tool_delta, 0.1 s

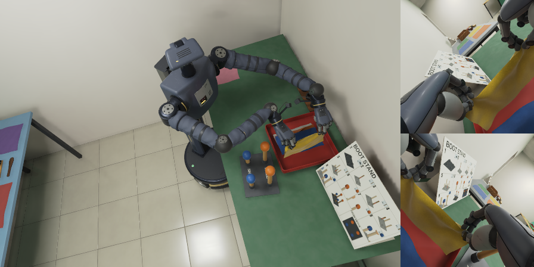R 203 1314 672, 9 96 -27, 51 -27 -82, 0, tips 17 49 121, 23 62 125, 6 63 124, -10 43 56, -22 42 51. L 372 1308 728, 9 96 -27, -8 27 96, 0, tips 15 -42 122, 23 -56 125, 6 -55 124, -10 -43 56, -22 -41 51. Base. Camera 1489, -18 84 51, 98 21 0

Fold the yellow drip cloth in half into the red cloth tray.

R497515513497499503500t500507497i499495499m500496498r499500501l500500500 L494480512503500503500t501490496i499506497m500504499r500500500l500500500 B500500500
